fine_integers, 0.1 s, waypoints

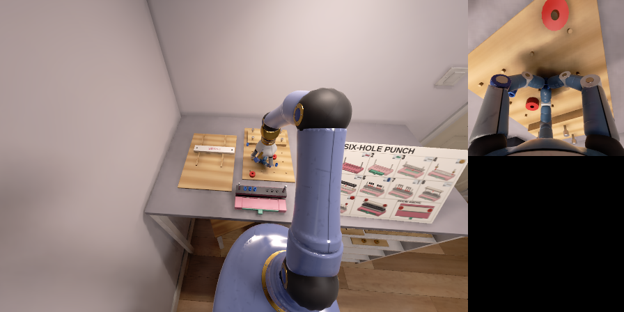R 528 57 19, 0 0 -100, 86 51 0, 7, tips 0 -11 132, 10 6 132, -10 6 132. Base. Head 5 52. Camera 16 157 704, 62 5 -78, 8 -100 0
52835,5701,1909,-15479,-27314,-58,698,0,-1150,13162,1001,589,13157,-987,562,13159,0,0,0,788,9022

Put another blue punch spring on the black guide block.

52165,5455,4383,-15478,-27312,-57,0,0,-862,12948,487,324,12834,-553,319,12847,-9,-1,5,788,9003
